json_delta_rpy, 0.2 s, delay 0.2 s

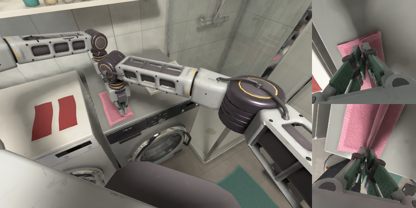R 450 300 922, 1 6 -100, 74 -67 -4, 5. L 588 443 922, 0 0 -100, 73 -68 0, 6. Camera 100 29 1422, 63 20 -75, 30 -95 0

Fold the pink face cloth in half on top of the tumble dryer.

{"right": {"position": {"x": -2.2, "y": 3.0, "z": -14.5}, "rotation": {"roll": 0.5, "pitch": -0.2, "yaw": -0.4}, "grip": 0.20}, "left": {"position": {"x": -2.1, "y": 2.2, "z": -15.0}, "rotation": {"roll": -0.2, "pitch": 0.0, "yaw": 0.0}, "grip": 0.20}}
